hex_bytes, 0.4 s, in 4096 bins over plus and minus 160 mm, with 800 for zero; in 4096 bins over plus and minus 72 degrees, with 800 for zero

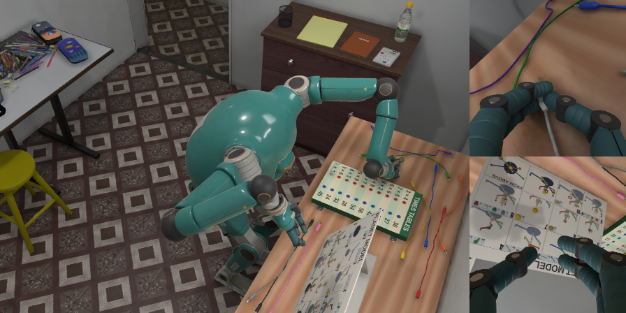R 193 1113 758, 50 86 -4, -1 5 100, 22, tips 0 -20 145, 12 19 147, -12 19 147. L 677 1419 1314, 63 53 56, 32 48 -82, 0, tips 0 4 142, 12 -3 144, -12 -15 147. Base. Camera 2193, 0 72 69, 100 0 0

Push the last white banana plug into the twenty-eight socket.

800800800800800800D3780080080080080080080080080097672C6797F47B1881FFF8007B27CE8008447DB80083C7DE800800800
